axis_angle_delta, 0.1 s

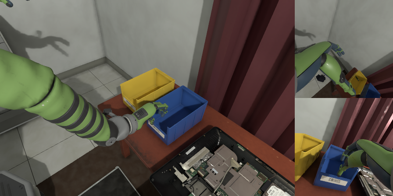R 850 -211 124, 59 9 -80, 81 -13 58, 36, tips 15 15 146, 23 67 144, 6 67 144. L 606 177 523, 69 -43 -58, -48 -87 6, 118, tips 15 27 141, 23 -110 144, 6 -110 144. Camera 533 -563 669, 45 58 -68, 78 -63 -1

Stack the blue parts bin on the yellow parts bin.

right position: 0.5 -0.1 -2.3; rotation: 0.03 0.14 0.99 0.2; gripper: 2.8; thumb: 0.0 0.6 0.1; index: 0.0 -0.4 0.0; middle: 0.0 -0.3 0.0
left position: 0.0 0.0 0.0; rotation: 0.41 -0.90 0.12 0.1
